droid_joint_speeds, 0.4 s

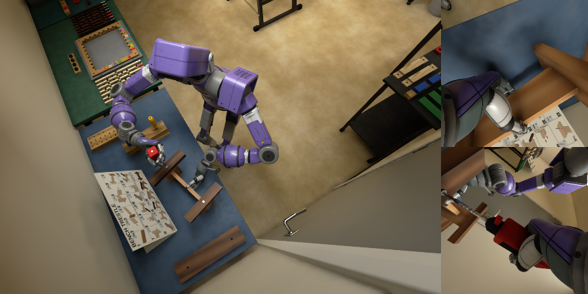R joints 77 44 -52 112 -51 32 37, 495 34 1170, 69 72 0, -72 69 1, 0, tips 14 38 120, 20 54 122, 5 45 120, -12 51 119. L joints 54 52 -73 122 -5 -55 -108, 494 135 885, 97 -26 1, -1 0 100, 63, tips 15 -3 124, 21 -81 126, 4 -82 125, -13 -82 122. Torso joints 460. Base. Camera 587 465 2111, -29 -23 -93, -49 87 -6

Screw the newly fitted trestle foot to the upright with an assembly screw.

[-0.02, 0.00, 0.00, 0.01, 0.00, 0.00, -0.01, 1.00, 0.000, 0.000, 0.000, 0.000, 0.000, 0.000, 0.000, 0.000, 0.000, 0.000, 0.000, 0.000, 0.00, 0.00, 0.00, 0.00, 0.00, 0.00, 0.00, 0.50, 0.000, 0.000, 0.000, 0.000, 0.000, 0.000, 0.000, 0.000, 0.000, 0.000, 0.000, 0.000, 0.000, 0.000, 0.000, 0.000]
